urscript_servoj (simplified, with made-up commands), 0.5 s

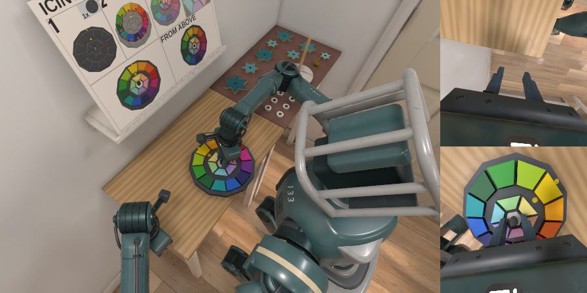R joints 90 23 -80 114 -90 93 -147, 366 -12 44, 6 10 -99, 85 -52 0, 30. L joints 93 76 -71 123 102 -107 -42, 347 321 97, 1 -1 -100, -100 2 -1, 41. Torso joints 244. Base. Camera 123 359 819, 31 -45 -84, -80 -59 2
right: servoj([1.5737, 0.3962, -1.4033, 1.9937, -1.5626, 1.6205, -2.5684])
right: rq_move(185)
left: servoj([1.6191, 1.3240, -1.2408, 2.1480, 1.7874, -1.8655, -0.7369])
left: rq_move(161)
set_torso([0.244])
set_base([0.000, 0.000, 0.0000])

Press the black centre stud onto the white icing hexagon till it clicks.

right: servoj([1.6117, 0.4370, -1.3629, 2.0170, -1.4980, 1.6655, -2.5513])
left: servoj([1.6194, 1.3235, -1.2407, 2.1485, 1.7874, -1.8659, -0.7357])
